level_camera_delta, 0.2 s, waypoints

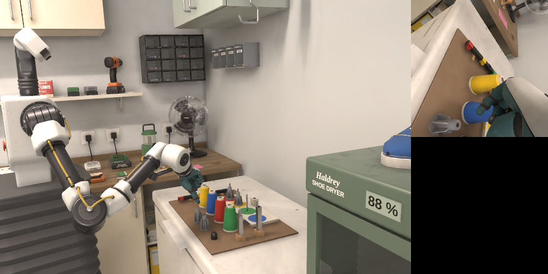R -54 451 1197, 41 91 5, -12 0 99, 20, tips 15 22 125, 15 72 126, 6 43 74, -10 40 66, -21 39 59. Base. Camera 545, -1 19 98, 100 4 0

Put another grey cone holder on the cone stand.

R499510500500500500499t500500500i500500500m500500500r500500499l501500500 B500500500
